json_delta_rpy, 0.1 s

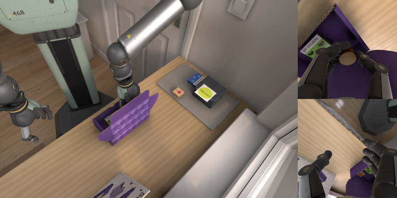R 445 -97 952, -1 0 -100, -94 35 1, 72, tips 0 -46 145, 23 44 147, 0 44 147, -23 44 147. L 410 268 870, 15 15 -98, 34 92 19, 33, tips 0 26 145, 23 -3 144, 0 -25 147, -23 -16 147. Base. Camera 855 149 1608, -52 22 -83, 32 95 5

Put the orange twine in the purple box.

{"right": {"grip": 0.58}, "left": {"position": {"x": 2.0, "y": 1.0, "z": -12.4}, "grip": 0.14}}
